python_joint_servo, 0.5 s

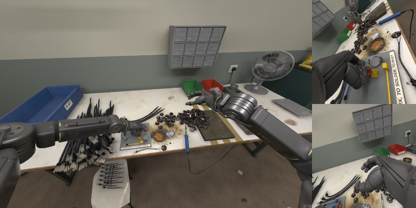R joints 27 65 -13 133 -132 60 -80, 516 -223 297, 44 70 -56, 86 -50 5, 39, tips 13 14 104, 20 65 105, 5 66 105, -8 34 56, -17 33 50. L joints 86 33 -113 92 80 -23 7, 547 41 40, 5 -7 -100, -54 84 -9, 0, tips 14 -32 90, 16 -43 91, 6 -37 56, -9 -35 50, -18 -34 45. Torso joints 655. Base. Head -8 38. Camera 139 -13 588, 78 -11 -62, -14 -99 0
right.servo_j([0.465, 1.136, -0.234, 2.314, -2.309, 1.039, -1.396])
right.gripper.move(0.039)
right.move_thumb(0.013, 0.014, 0.104)
right.move_index(0.020, 0.065, 0.105)
right.move_middle(0.005, 0.066, 0.105)
right.move_ring(-0.008, 0.034, 0.056)
right.move_little(-0.017, 0.033, 0.050)
left.servo_j([1.497, 0.581, -1.970, 1.603, 1.397, -0.403, 0.119])
left.gripper.move(0.000)
left.move_thumb(0.014, -0.032, 0.090)
left.move_index(0.016, -0.043, 0.091)
left.move_middle(0.006, -0.037, 0.056)
left.move_ring(-0.009, -0.035, 0.050)
left.move_little(-0.018, -0.034, 0.045)
torso.move(0.655)
base.move(0.000, 0.000, 0.000)
head.move(-0.138, 0.661)

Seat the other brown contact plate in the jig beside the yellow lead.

right.servo_j([0.465, 1.137, -0.234, 2.314, -2.308, 1.038, -1.396])
right.move_thumb(0.013, 0.013, 0.104)
left.servo_j([1.353, 0.470, -1.757, 1.401, 1.914, -0.632, -0.738])
left.move_thumb(0.015, -0.034, 0.089)
left.move_index(0.017, -0.040, 0.090)
left.move_middle(0.006, -0.037, 0.057)
left.move_ring(-0.009, -0.035, 0.049)
left.move_little(-0.018, -0.034, 0.046)
head.move(-0.137, 0.661)
